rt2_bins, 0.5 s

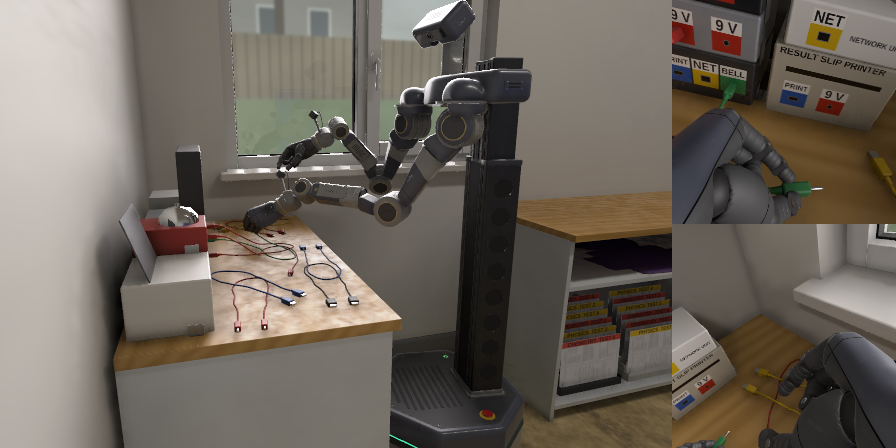R 529 -267 993, 56 47 -68, 64 -76 0, 19, tips 15 23 125, 15 71 125, 6 43 74, -10 40 66, -21 39 59. L 653 -156 804, 42 -60 -68, -83 -56 -1, 0, tips 13 -36 124, 16 -57 125, 6 -44 64, -10 -41 57, -21 -41 52. Base. Camera 560 1373 1175, -13 -96 -23, -99 13 0

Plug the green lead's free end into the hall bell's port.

0 128 128 128 128 128 128 204 128 128 128 128 128 128 128 128 128 128 128 128 128 128 128 132 203 188 128 128 196 255 128 128 128 128 128 128 128 128 127 128 128 128 128 127 127 128 128 128
